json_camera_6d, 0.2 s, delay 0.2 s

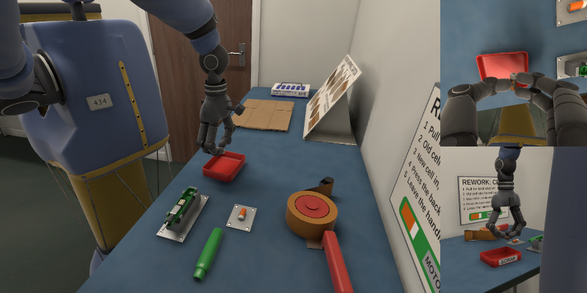R -3 10 721, 5 87 48, -58 42 -70, 7, tips 0 -16 159, 15 14 160, -15 13 160. Camera 444, -5 -87 -48
{"arm": {"position": [-0.003, 0.010, 0.721], "rotation": [0.813, 0.246, -0.528, -0.580, 0.418, -0.699], "gripper": 0.007, "thumb": [0.000, -0.016, 0.159], "index": [0.015, 0.014, 0.160], "middle": [-0.015, 0.013, 0.160]}}

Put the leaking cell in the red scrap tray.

{"arm": {"position": [0.008, 0.024, 0.748], "rotation": [0.884, 0.183, -0.431, -0.465, 0.455, -0.760], "gripper": 0.000, "thumb": [0.000, -0.013, 0.157], "index": [0.015, 0.012, 0.158], "middle": [-0.015, 0.010, 0.159]}}
